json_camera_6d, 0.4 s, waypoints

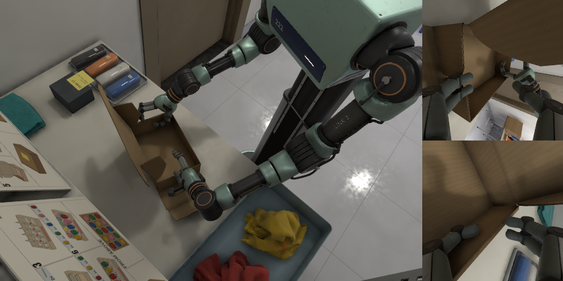R -246 -69 1191, -70 59 39, -67 -38 -63, 40, tips 0 -30 129, 12 27 130, -12 28 131. L -117 80 1072, -47 -46 75, -11 -82 -57, 66, tips 0 43 142, 12 -40 144, -12 -41 144. Base. Camera 1080, 12 -50 -86
{"right": {"position": [-0.246, -0.069, 1.191], "rotation": [0.229, 0.709, -0.667, -0.674, -0.379, -0.635], "gripper": 0.040, "thumb": [0.000, -0.030, 0.129], "index": [0.012, 0.027, 0.130], "middle": [-0.012, 0.028, 0.131]}, "left": {"position": [-0.117, 0.080, 1.072], "rotation": [-0.875, 0.349, -0.335, -0.109, -0.817, -0.567], "gripper": 0.066, "thumb": [0.000, 0.043, 0.142], "index": [0.012, -0.040, 0.144], "middle": [-0.012, -0.041, 0.144]}, "base": [0.000, 0.000, 0.000]}

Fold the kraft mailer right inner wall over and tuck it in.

{"right": {"position": [-0.249, -0.062, 1.205], "rotation": [0.270, 0.732, -0.626, -0.667, -0.326, -0.670], "gripper": 0.038, "thumb": [0.000, -0.028, 0.129], "index": [0.012, 0.027, 0.130], "middle": [-0.012, 0.027, 0.131]}, "left": {"position": [-0.116, 0.082, 1.076], "rotation": [-0.876, 0.351, -0.332, -0.110, -0.814, -0.570], "gripper": 0.076, "thumb": [0.000, 0.043, 0.142], "index": [0.012, -0.050, 0.144], "middle": [-0.012, -0.050, 0.144]}, "base": [0.000, 0.000, 0.000]}
